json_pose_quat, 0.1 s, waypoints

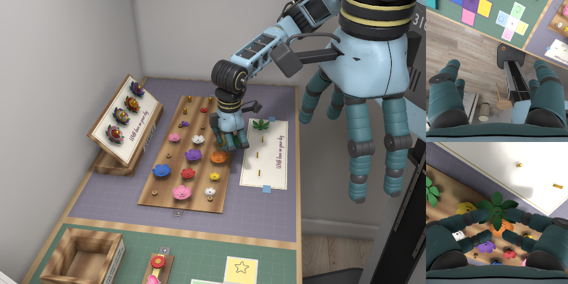R 336 -290 31, 1 0 -100, -19 98 0, 23, tips 19 -19 109, 19 20 109, -19 15 107, -19 -15 107. L 329 220 440, 0 0 -100, 0 -100 0, 112, tips 19 66 131, 19 -66 131, -19 -66 131, -19 66 131. Base. Camera 534 523 715, -15 -77 -62, -98 20 -2
{"right": {"position": [0.336, -0.290, 0.031], "rotation": [0.004, -0.094, 0.996, -0.002], "gripper": 0.023, "thumb": [0.019, -0.019, 0.109], "index": [0.019, 0.020, 0.109], "middle": [-0.019, 0.015, 0.107], "ring": [-0.019, -0.015, 0.107]}, "left": {"position": [0.329, 0.220, 0.440], "rotation": [0.000, 1.000, 0.000, -0.001], "gripper": 0.112, "thumb": [0.019, 0.066, 0.131], "index": [0.019, -0.066, 0.131], "middle": [-0.019, -0.066, 0.131], "ring": [-0.019, 0.066, 0.131]}, "base": [0.000, 0.000, 0.000]}

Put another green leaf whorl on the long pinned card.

{"right": {"position": [0.273, -0.318, 0.023], "rotation": [0.000, -0.080, 0.997, 0.001], "gripper": 0.009, "thumb": [0.019, -0.016, 0.107], "index": [0.019, 0.015, 0.107]}, "left": {"position": [0.329, 0.220, 0.441], "rotation": [0.000, 1.000, 0.000, 0.000]}}
